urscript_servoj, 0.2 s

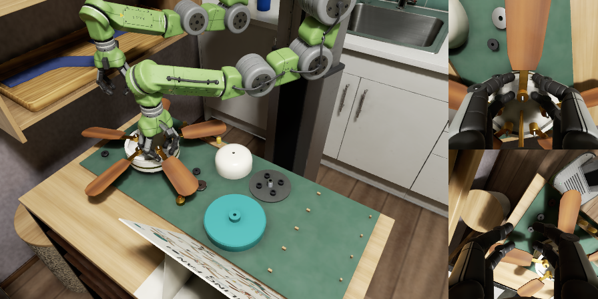R joints 4 2 87 23 122 146 -26, 554 -228 173, 0 1 -100, -81 59 0, 31, tips 19 -24 146, 18 23 147, -18 24 146, -18 -23 147. L joints -16 8 64 37 127 138 -35, 558 59 99, 0 1 -100, 100 2 0, 28, tips 19 22 146, 18 -22 146, -18 -22 146, -18 22 146. Torso joints 731. Base. Camera 812 760 786, -41 -59 -69, -81 59 -3
servoj([0.0672, 0.0433, 1.5206, 0.3944, 2.1209, 2.5540, -0.4598]) # right
rq_move(192) # right
set_thumb([0.019, -0.024, 0.146]) # right
set_index([0.018, 0.023, 0.147]) # right
set_middle([-0.018, 0.024, 0.146]) # right
set_ring([-0.018, -0.023, 0.147]) # right
servoj([-0.2874, 0.1372, 1.1084, 0.6431, 2.2104, 2.4151, -0.6147]) # left
rq_move(199) # left
set_thumb([0.019, 0.022, 0.146]) # left
set_index([0.018, -0.022, 0.146]) # left
set_middle([-0.018, -0.022, 0.146]) # left
set_ring([-0.018, 0.022, 0.146]) # left
set_torso([0.731])
set_base([0.000, 0.000, 0.0000])

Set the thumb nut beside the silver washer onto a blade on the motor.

set_ring([-0.018, -0.023, 0.146]) # right
servoj([-0.2871, 0.1397, 1.1273, 0.6318, 2.1964, 2.4344, -0.6291]) # left
rq_move(192) # left
set_thumb([0.019, 0.024, 0.146]) # left
set_index([0.018, -0.024, 0.146]) # left
set_middle([-0.018, -0.023, 0.146]) # left
set_ring([-0.018, 0.023, 0.146]) # left
set_base([0.000, 0.000, 0.0002])
